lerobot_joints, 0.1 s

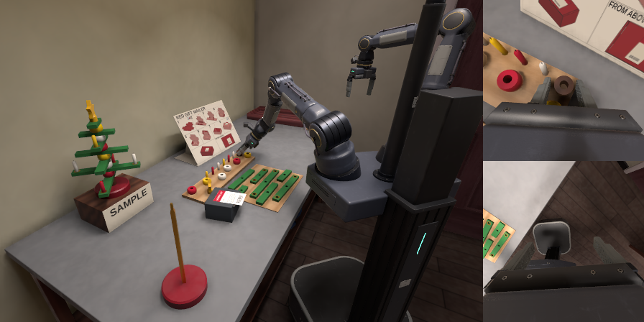R joints -10 11 9 98 -21 78 24, 407 -181 376, 0 0 -100, 0 -100 0, 110. L joints 2 71 -11 69 -79 47 -56, 634 366 40, 25 63 -73, 93 -37 0, 46. Torso joints 577. Base. Camera -653 719 656, 86 -24 -45, -28 -96 -1
{"right_j1.pos": -9.7, "right_j2.pos": 11.3, "right_j3.pos": 8.6, "right_j4.pos": 97.8, "right_j5.pos": -21.1, "right_j6.pos": 78.4, "right_j7.pos": 24.0, "right_grip.pos": 100, "left_j1.pos": 1.9, "left_j2.pos": 71.1, "left_j3.pos": -10.7, "left_j4.pos": 69.1, "left_j5.pos": -79.3, "left_j6.pos": 47.2, "left_j7.pos": -56.4, "left_grip.pos": 42, "t1.pos": 576.7, "forward.pos": 0.0, "left.pos": 0.0, "turn_left.pos": 0.0}

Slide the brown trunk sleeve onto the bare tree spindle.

{"right_j1.pos": -9.7, "right_j2.pos": 11.3, "right_j3.pos": 8.6, "right_j4.pos": 97.8, "right_j5.pos": -21.1, "right_j6.pos": 78.4, "right_j7.pos": 23.9, "right_grip.pos": 100, "left_j1.pos": 1.9, "left_j2.pos": 71.2, "left_j3.pos": -10.7, "left_j4.pos": 69.1, "left_j5.pos": -79.3, "left_j6.pos": 47.2, "left_j7.pos": -56.3, "left_grip.pos": 5, "t1.pos": 576.7, "forward.pos": -0.1, "left.pos": 0.1, "turn_left.pos": 0.0}
